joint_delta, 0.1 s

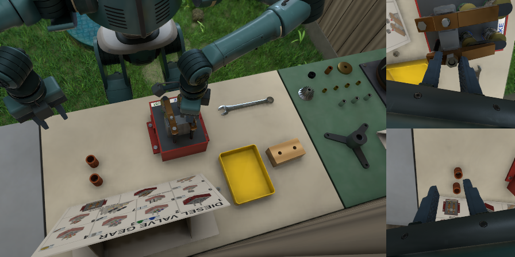R joints 92 67 -72 123 -78 106 -141, 356 -274 240, 0 -1 -100, -33 94 -1, 40. L joints 111 28 -106 109 -74 79 -35, 400 76 188, 0 0 -100, -93 38 0, 27. Torso joints 397. Base. Camera 754 -57 881, -40 17 -90, 28 96 5

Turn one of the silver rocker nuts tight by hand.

R500500500499500500499500 L499499500499500500500482 B500500500
